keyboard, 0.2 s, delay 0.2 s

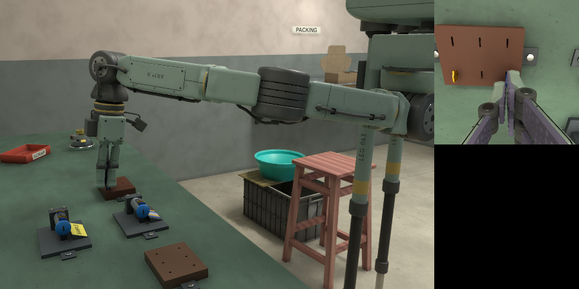R -250 294 813, -11 99 -7, 50 0 -87, 1. Camera 1158, 0 25 97, 100 0 0

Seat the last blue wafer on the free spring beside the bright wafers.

> a2 s1 i2 l4 x1
